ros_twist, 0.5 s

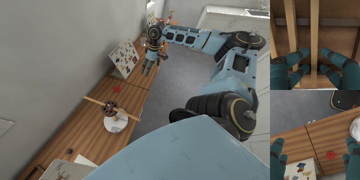R 443 -390 339, -1 0 -100, -26 97 0, 112, tips 18 -66 131, 19 67 131, -19 66 131, -19 -66 131. L 295 546 39, 0 0 -100, 50 -87 0, 19, tips 19 18 131, 19 -18 131, -19 -18 131, -19 18 131. Base. Camera 113 -40 742, 48 -33 -81, -56 -83 0

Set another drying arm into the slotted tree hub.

right_twist: {linear: {x: 0.000, y: 0.000, z: 0.000}, angular: {x: 0.00, y: 0.00, z: 0.00}}
right_gripper: {position: 0.112}
right_thumb: {thumb_x: 0.000, thumb_y: 0.000, thumb_z: 0.000}
right_index: {index_x: 0.000, index_y: 0.000, index_z: 0.000}
right_middle: {middle_x: 0.000, middle_y: 0.000, middle_z: 0.000}
right_ring: {ring_x: 0.000, ring_y: 0.000, ring_z: 0.000}
left_twist: {linear: {x: -0.001, y: 0.000, z: 0.001}, angular: {x: 0.00, y: 0.00, z: 0.00}}
left_gripper: {position: 0.008}
left_thumb: {thumb_x: 0.000, thumb_y: -0.010, thumb_z: 0.000}
left_index: {index_x: 0.000, index_y: 0.009, index_z: 0.001}
left_middle: {middle_x: 0.000, middle_y: 0.011, middle_z: 0.001}
left_ring: {ring_x: 0.000, ring_y: -0.008, ring_z: 0.002}
cmd_vel: {linear: {x: 0.000, y: 0.000}, angular: {z: 0.000}}
